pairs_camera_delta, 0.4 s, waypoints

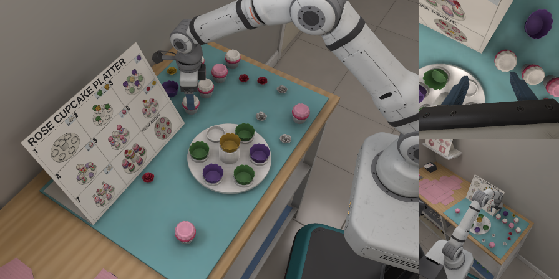R -54 -132 1312, 2 60 80, 3 -80 60, 73. Camera 1096, -1 -60 -80

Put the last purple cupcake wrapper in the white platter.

position x=-34 y=-63 z=+67 rotation rx=+0.2 ry=+2.3 rz=+3.4
